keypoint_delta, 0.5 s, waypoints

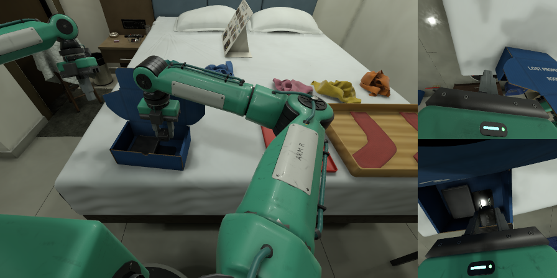R -138 445 458, 0 100 1, 99 0 -10, 35. L -405 387 576, 17 92 -35, 98 -20 -4, 0. Base. Camera 1262, 1 72 70, 100 -2 0

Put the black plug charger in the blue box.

R501567501510499499491499501 L501500500499500500499499500 B500500500
